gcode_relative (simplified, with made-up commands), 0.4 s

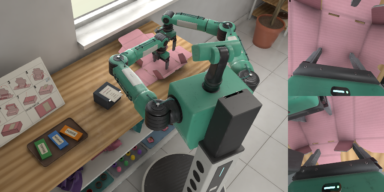R 724 -185 75, -8 -4 -100, 94 32 -9, 110. L 631 -94 16, 5 -13 -99, -93 -36 0, 94. Base. Camera -606 701 1293, 59 -33 -74, -43 -90 5

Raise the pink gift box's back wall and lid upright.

T1 G91 G1 X-21.0 Y-6.6 Z17.8 A-1.9 B5.4 C0.0 S110.0
